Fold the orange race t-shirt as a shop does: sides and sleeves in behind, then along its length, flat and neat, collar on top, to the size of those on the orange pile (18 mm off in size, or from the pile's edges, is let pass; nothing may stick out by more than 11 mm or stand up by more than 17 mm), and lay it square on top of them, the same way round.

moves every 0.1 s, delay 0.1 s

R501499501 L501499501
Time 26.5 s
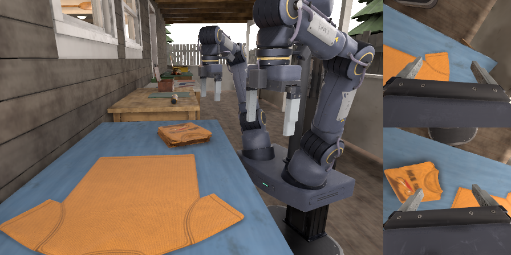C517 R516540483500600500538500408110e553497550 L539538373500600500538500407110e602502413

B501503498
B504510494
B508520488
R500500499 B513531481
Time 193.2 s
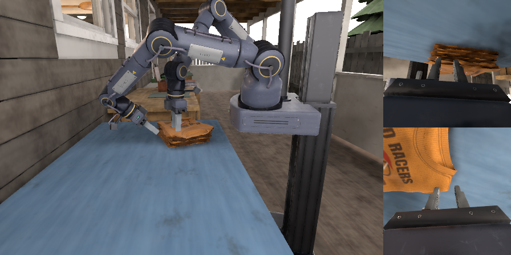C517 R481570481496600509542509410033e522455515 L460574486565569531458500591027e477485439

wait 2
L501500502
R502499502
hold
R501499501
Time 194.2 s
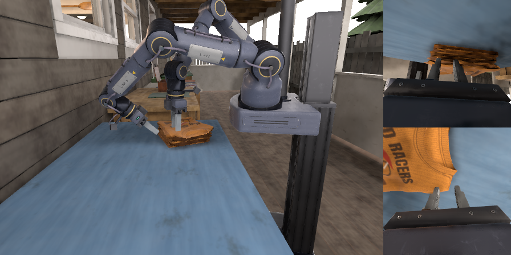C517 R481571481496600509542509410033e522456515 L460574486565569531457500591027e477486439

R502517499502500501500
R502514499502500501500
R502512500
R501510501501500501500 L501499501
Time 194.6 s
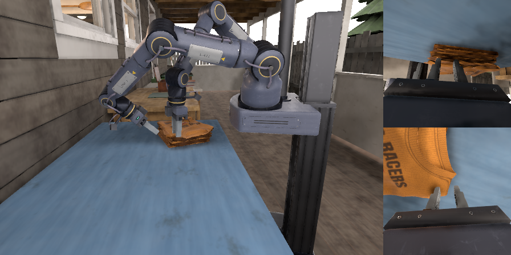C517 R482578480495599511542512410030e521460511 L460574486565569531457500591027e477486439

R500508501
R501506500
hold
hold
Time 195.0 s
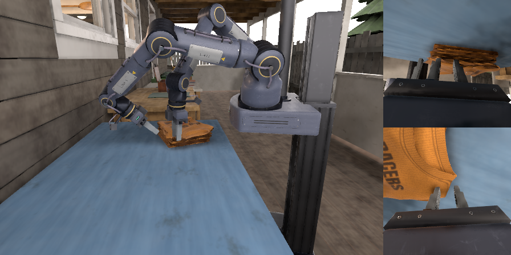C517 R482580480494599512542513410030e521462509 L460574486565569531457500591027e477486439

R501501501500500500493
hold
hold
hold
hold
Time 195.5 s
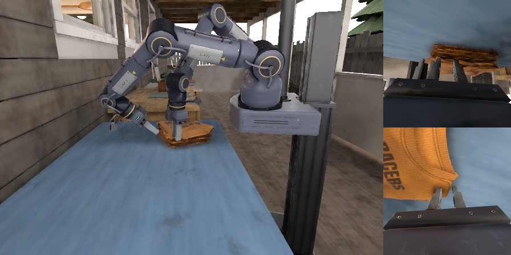C517 R481580480494599512542514410023e521462509 L460574486565569531457500591027e477486439

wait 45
R502500500499500500492
R502500501
R501501503500500500488
R500501504
R500500504500500500495
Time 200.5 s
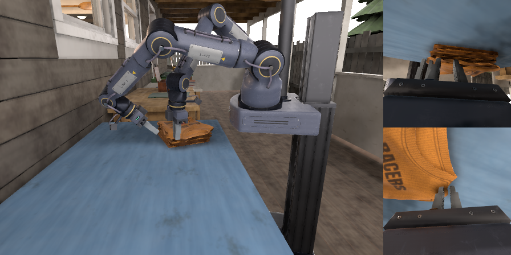C517 R481580481494599512542513410011e521462509 L460574486565569531457500591027e477486439

R500499504
R500500504499500500495
R500500504
R500500504
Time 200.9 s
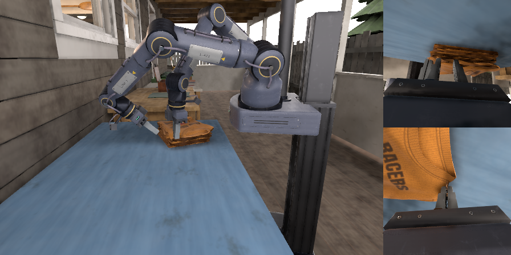C517 R481580482494599511542513410002e520461510 L460574486565569531457500590027e477486439

R500500503
hold
hold
R501499501
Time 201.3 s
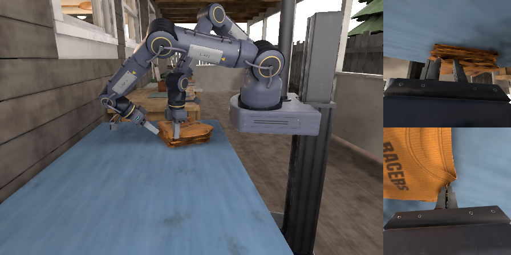C517 R481580482494599511542513410002e520461511 L460574486565569531457500591027e477486439

R501495501
R501490501498500501500
R501485501497500502500
R502484501496500503500
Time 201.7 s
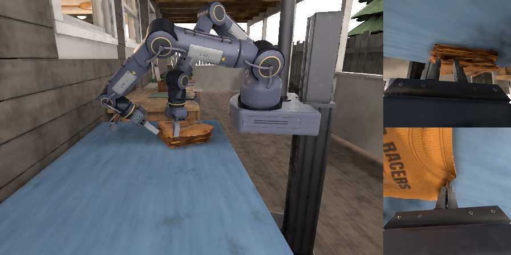C517 R481577483493599509542511410002e521458512 L460574486565569531457500591027e477486439

R502488501
hold
hold
hold
hold
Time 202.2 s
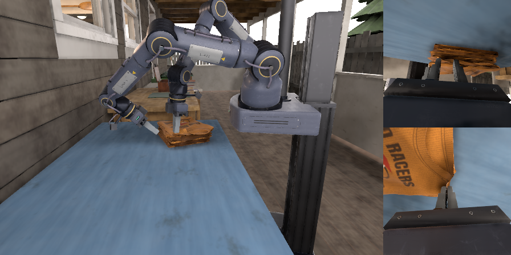C517 R481574483491599507541510410002e523456514 L460574486565569531457500591027e477486439

R502493502497500502500
R502487503495499505500
R503484504495499506500
R504485504495500506500
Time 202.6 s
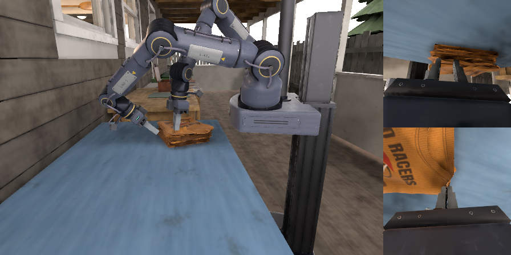C517 R481570483486599502542508410002e525451516 L460574486565569531457500591027e477486439

R504486505495500506500
R505487506495500506500
R506488507496500506500
R506489508496500507500
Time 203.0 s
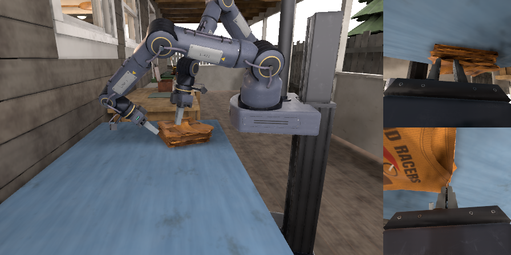C517 R483565486476597495541506409002e531444518 L460574486565569531457500591027e477486439

R507490508496500506500
R508490508496500506500
R505493505
hold
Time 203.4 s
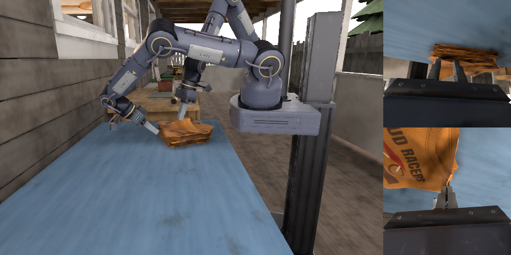C517 R485562488470595491541505409002e537439518 L460574486565569531457500591027e477486439

R501500501
hold
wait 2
L502499501500500500492
L511498502
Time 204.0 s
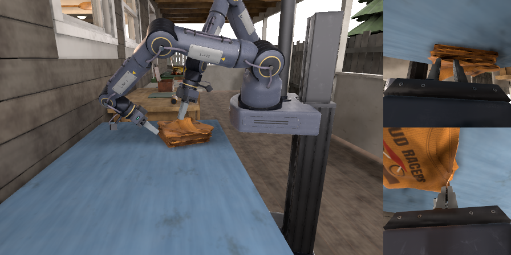C517 R485562488470595492541505409002e537439518 L460574486565569531457500591027e477486439

L520498503500500500488
L523498504
L520498504
L516500504
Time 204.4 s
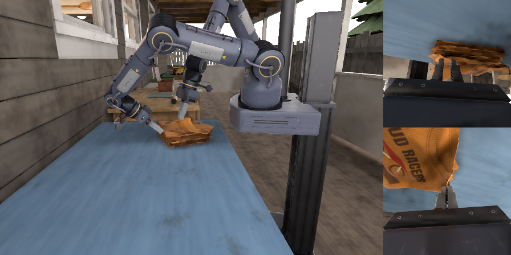C517 R486562488470595492541505409002e537439518 L467574487565569531458500591015e479481437

L514502504
L511504504
L508505503
L506506502
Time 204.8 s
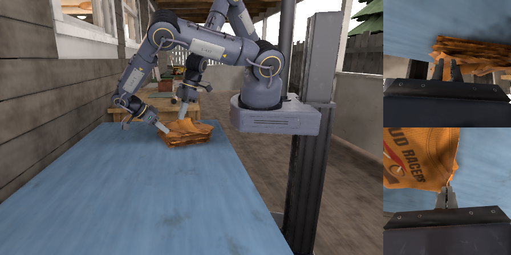C517 R485562488470595492541505409002e537439518 L472575489565569531457500591015e479480436

L504505501
L503503501500500500497
L503503502
L503502502
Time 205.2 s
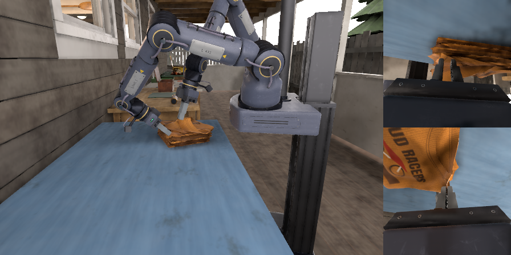C517 R485562488470595492541505409002e537439518 L473577489565569531457500591015e479481436

R501499501 L503500502
L504499502
L505499503
L506499503
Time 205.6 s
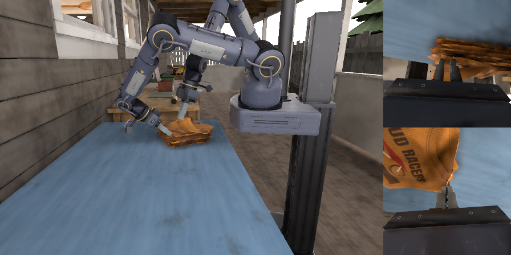C517 R485562488470595492541505409002e537439518 L474578489565569531457500590012e479481437

L506499503
L507499504
L507500504
L508499504
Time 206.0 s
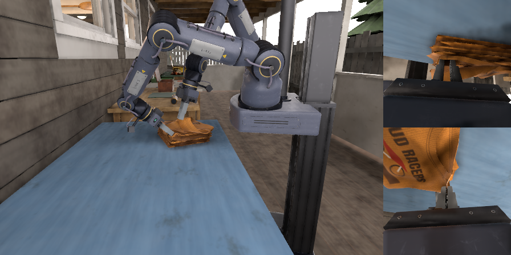C517 R485562488470595492541505409002e537439518 L477578491565569531457500590012e479480437

L507499503
L505499503
hold
hold
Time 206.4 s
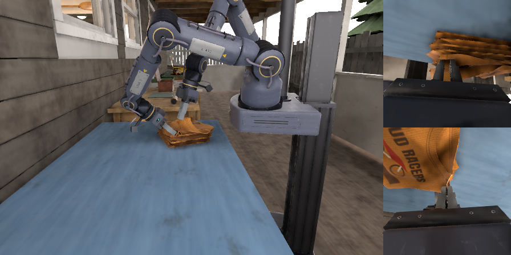C517 R485562488470595492541505409002e537439518 L479578492565569531457500591012e479480437

hold
R502499502499500502500 L503498501
R504498503498500503500 L505496502e501494504
R505498503498500503500 L507496503e501494504
R504498503498500503500 L507497504e501496502
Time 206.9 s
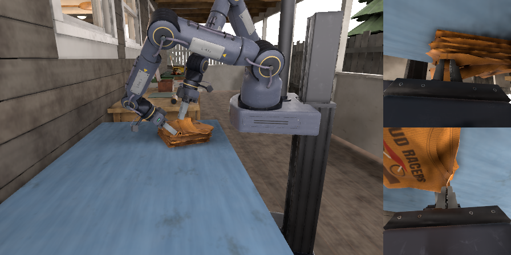C517 R486561489467594490541505409002e539439517 L480577492565569531457500590012e479478438

R504499503498500503500 L507499504
R504499503498500503500 L506499504
R504498503499500503500 L507499503
R504498503499500503500 L507499503
